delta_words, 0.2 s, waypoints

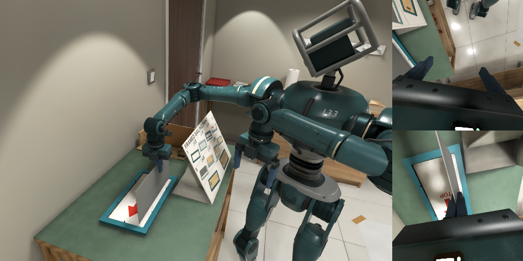R -121 599 803, 8 100 6, 96 -6 -27, 1. L 200 434 581, 0 100 0, 68 0 -74, 110. Base. Camera 744, 3 45 89, 100 -6 0

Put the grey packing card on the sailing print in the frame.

R right 2 down 12 away 2 tipnear 1 tipright 2 close 1 L right 0 B500500500
